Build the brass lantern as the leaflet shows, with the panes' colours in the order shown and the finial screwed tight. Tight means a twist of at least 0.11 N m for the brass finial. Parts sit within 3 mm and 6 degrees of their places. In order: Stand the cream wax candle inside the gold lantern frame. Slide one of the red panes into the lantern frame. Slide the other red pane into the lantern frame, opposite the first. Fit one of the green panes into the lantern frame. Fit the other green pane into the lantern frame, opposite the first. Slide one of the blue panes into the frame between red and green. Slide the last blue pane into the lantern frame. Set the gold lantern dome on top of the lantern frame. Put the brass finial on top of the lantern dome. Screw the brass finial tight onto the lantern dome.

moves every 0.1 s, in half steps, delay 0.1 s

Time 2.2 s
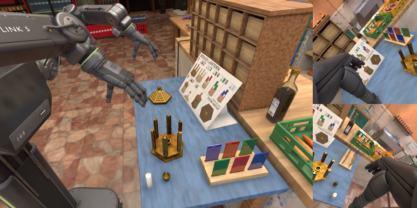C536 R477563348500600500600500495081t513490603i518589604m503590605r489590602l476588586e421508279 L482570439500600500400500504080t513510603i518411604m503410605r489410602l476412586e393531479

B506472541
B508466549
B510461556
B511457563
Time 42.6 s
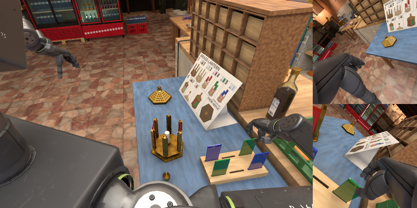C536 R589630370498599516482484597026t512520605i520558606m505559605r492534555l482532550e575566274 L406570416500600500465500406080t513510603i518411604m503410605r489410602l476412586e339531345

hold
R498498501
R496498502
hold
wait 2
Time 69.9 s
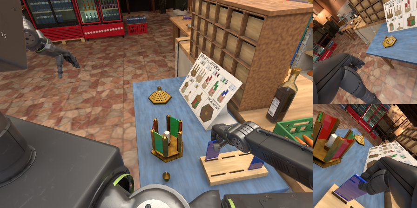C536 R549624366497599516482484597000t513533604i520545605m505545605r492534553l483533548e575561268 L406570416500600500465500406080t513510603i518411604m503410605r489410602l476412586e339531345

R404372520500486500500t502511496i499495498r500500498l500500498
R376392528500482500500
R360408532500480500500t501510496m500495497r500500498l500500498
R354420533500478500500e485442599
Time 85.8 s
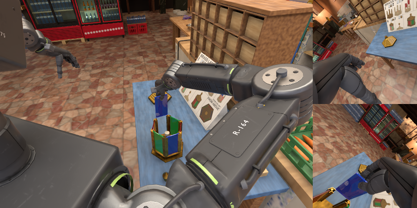C536 R499599403496599513463486592000t513533604i520546605m504545605r491536547l482535543e556544318 L405570416500600500465500406080t513510603i518411604m503410605r489410602l476412586e339531345

hold
hold
hold
Rt501512496i498493498m500495498
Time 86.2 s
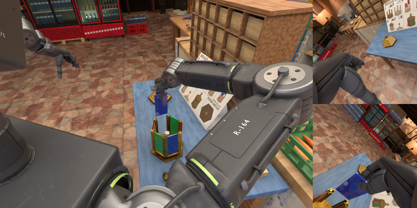C536 R499598403496599513463486592000t513533604i520546605m504545605r491536547l482535543e556543318 L405570416500600500465500406080t513510603i518411604m503410605r489410602l476412586e339531345

hold
R501500497
R500500500495498498500
R500502500490496499500
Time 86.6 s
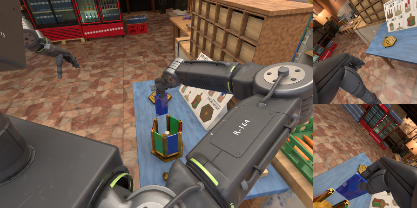C536 R499598403496599513463487592000t513533604i520545606m505545605r491536547l482535543e556543318 L405570416500600500465500406080t513510603i518411604m503410605r489410602l476412586e339531345

R498502501487496498500
R499504498
R499508498
R501510497
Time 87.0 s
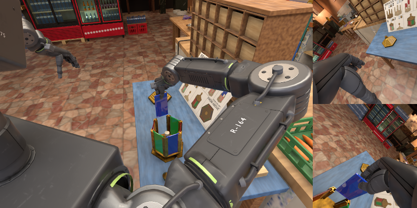C536 R499599403497600507461492592000t513533604i520545606m505545605r491536547l482535543e555543320 L405570416500600500465500406080t513510603i518411604m503410605r489410602l476412586e339531345

R501512497
R501512497
R501514497
R501514497
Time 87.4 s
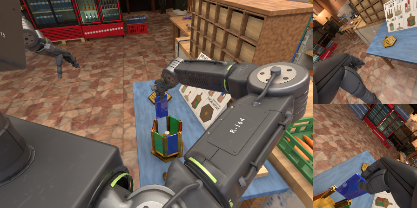C536 R499601403497600507461492592000t513533604i520545606m505545605r491536547l482535543e555544320 L405570416500600500465500406080t513510603i518411604m503410605r489410602l476412586e339531345

R501514497
R501510497
hold
hold
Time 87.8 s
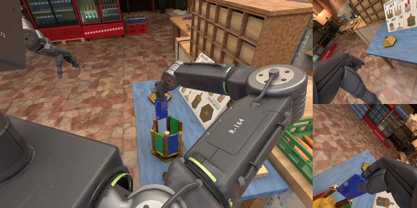C536 R499603403497600507461492592000t513533604i520545606m505545605r491536547l482535543e555545320 L405570416500600500465500406080t513510603i518411604m503410605r489410602l476412586e339531345

hold
hold
R502512495e497500504
R502528495500502500500
R502552495
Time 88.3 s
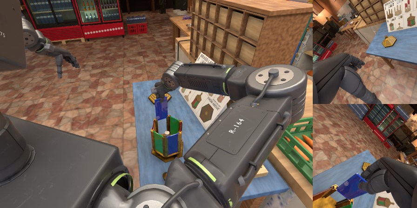C536 R499605403497600507461492592000t513533604i520545606m505545605r491536547l482535543e555545321 L405570416500600500465500406080t513510603i518411604m503410605r489410602l476412586e339531345

R500570496503502501500
R501586497
R501594497
R501590497e495552516
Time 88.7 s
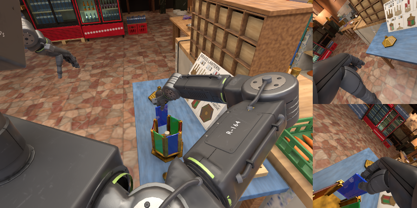C536 R499618403496600508462491592000t513533605i520545606m505545605r491536547l482535543e555552323 L405570416500600500465500406080t513510603i518411604m503410605r489410602l476412586e339531345

R500582496500500500500e492544515
R500562496
R500544496
R501522497
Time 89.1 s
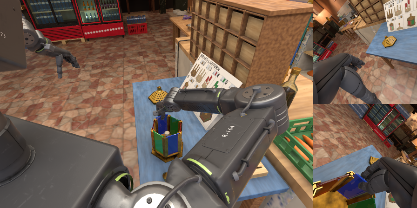C536 R499630403496600508462492592000t513533605i520545606m505545605r491536547l482535543e554559325 L405570416500600500465500406080t513510603i518411604m503410605r489410602l476412586e339531345

R501510497
hold
Rt500512496i498493497
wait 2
Rt501506498i500497499m500498499
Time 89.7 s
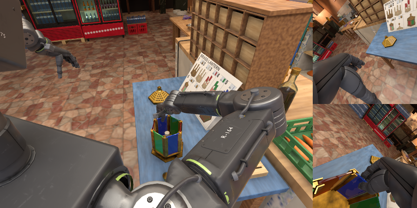C536 R499631403496600508462492592000t512533605i519545605m505545605r491536547l482535543e554560325 L405570416500600500465500406080t513510603i518411604m503410605r489410602l476412586e339531345

R501496497t501500500i501500500m500500501
Rt500499500i500501500m500501500
Rt500499500i500502500m500502500
Rt500498500i500502500m500502499
Rt500498500i500503500m500503500
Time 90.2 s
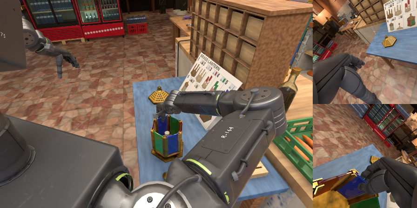C536 R499631403496600508462492592004t512531605i520547606m505547605r491536547l482535543e554560325 L405570416500600500465500406080t513510603i518411604m503410605r489410602l476412586e339531345

Rt500495500i500506500m500505500r500500501l500500502
Rr500498505l500499502
Rr500499504l501498505
Rm501502500l500499503
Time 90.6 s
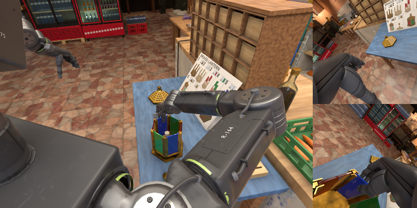C536 R499631403496600508462492592014t512526605i520553606m505552605r491534551l482533545e554560325 L405570416500600500465500406080t513510603i518411604m503410605r489410602l476412586e339531345

R501496497r500500502l500500502
R501478497l500500501
R501452497r500500502l501500501
R501416497499500498500l501500501
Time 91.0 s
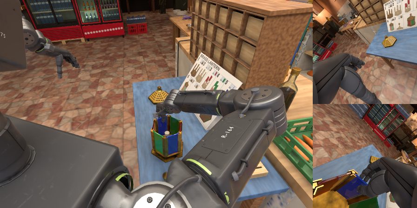C536 R499628403497600508462492592015t512526605i520553606m506553605r491534553l482533548e554558324 L405570416500600500465500406080t513510603i518411604m503410605r489410602l476412586e339531345

R501394497496502497500r500500502l500500501e497432490
R501402497491500496500l500500501e489434497
R499430498486500494500l500500501e482448505
R499462498r500499501
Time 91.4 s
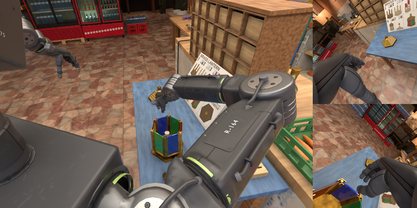C536 R499613403499600504462496593015t512526605i520553606m506553605r491534555l482533549e553548323 L405570416500600500465500406080t513510603i518411604m503410605r489410602l476412586e339531345

R499482498l501500501
R501494497497500499500
hold
hold
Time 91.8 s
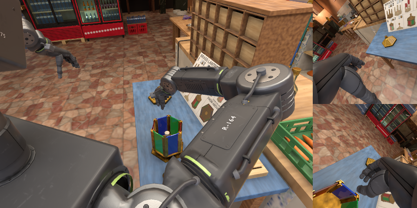C536 R499611403500600501462499593015t512526605i520553606m506553605r491534556l482533550e552546324 L405570416500600500465500406080t513510603i518411604m503410605r489410602l476412586e339531345

hold
B500501499
B501504495
B502509490
B504514484
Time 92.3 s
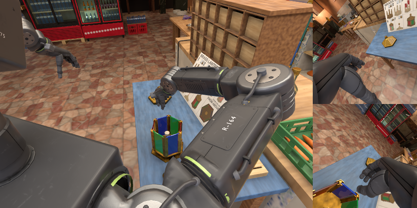C536 R500611403500600501463499593015t512526605i520553606m506553605r491534556l482533550e552546323 L406570416500600500464500407080t513510603i518411604m503410605r489410602l476412586e339531347

B505519479
B506524473
B507529468
B508533462
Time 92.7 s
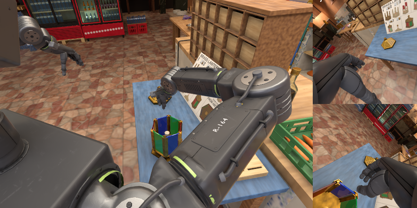C536 R501611404500600501469499595015t512526605i520553606m506553605r491534556l482533550e547546321 L408570424500600500458500409080t513510603i518411604m503410605r489410602l476412586e337531360

B510537457
R499498498 B511541453
B513545449
B514549444
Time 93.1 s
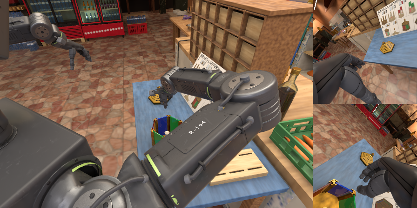C536 R503611405500600501481499598015t512526605i520553606m506553605r491534556l482533550e538546317 L414570436500600500447500415080t513510603i518411604m503410605r489410602l476412586e335531383

B515552440
B515555436
B516558433
B518561430
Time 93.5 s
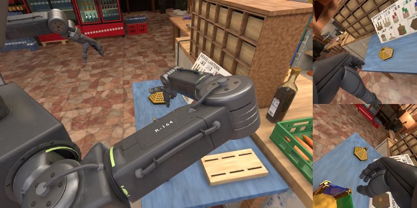C536 R507611406500600501499499600015t512526605i520553606m506553605r491534556l482533550e526546313 L425570453500600500433500426080t513510603i518411604m503410605r489410602l476412586e338531415

B519563428
B519564425
B520566423
B521568422
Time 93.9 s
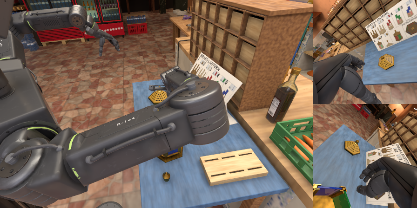C536 R512611407500600501520499598015t512526605i520553606m506553605r491534556l482533550e511546312 L441570470500600500419500441080t513510603i518411604m503410605r489410602l476412586e350531452

B521569421
B520569420
B521569420
B521569420
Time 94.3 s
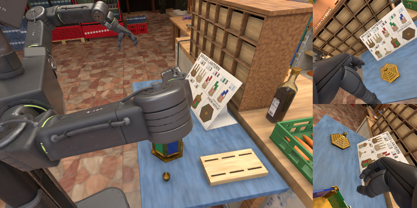C536 R518611407500600501541499591015t512526605i520553606m506553605r491534556l482533550e495546314 L463570484500600500408500461080t513510603i518411604m503410605r489410602l476412586e369531487

B521568421
B520568422
B520567423
B520565424
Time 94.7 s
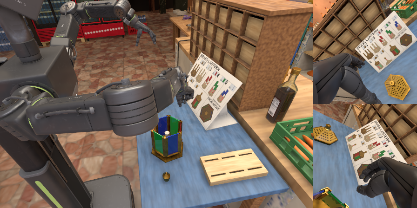C536 R523611405500600501561499579015t512526605i520553606m506553605r491534556l482533550e480546320 L487570493500600500401500483080t513510603i518411604m503410605r489410602l476412586e396531517

B519563427
B518561430
B517559432
B516556435
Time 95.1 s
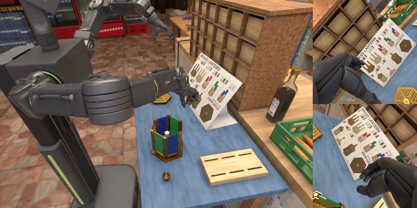C536 R528611403500600500576499565015t512526605i520553606m506553605r491534556l482533550e468546328 L511570496500600500400500504080t513510603i518411604m503410605r489410602l476412586e426531538

B515553439
B514550443
B513547447
B512543451
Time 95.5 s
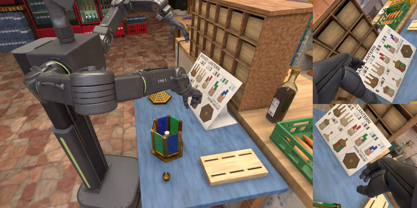C536 R531611400501600500586499551015t512526605i520553606m506553605r491534556l482533550e460546336 L530570495500600500402500521080t513510603i518411604m503410605r489410602l476412586e453531550

B510538456
B509534460
B508530466
B507526471
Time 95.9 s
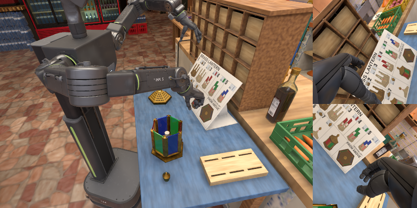C536 R533611398501600500592499540015t512526605i520553606m506553605r491534556l482533550e455546343 L544570492500600500406500533080t513510603i518411604m503410605r489410602l476412586e473531556

B505520477
B503516482
B502511487
B501506493
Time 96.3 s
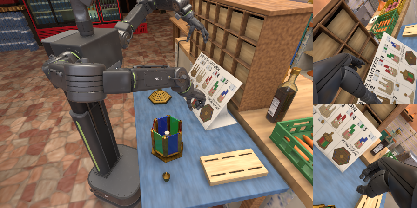C536 R534611397500600500594500534015t512526605i520553606m506553605r491534556l482533550e453546346 L551570490500600500408500539080t513510603i518411604m503410605r489410602l476412586e483531558

hold
hold
hold
hold
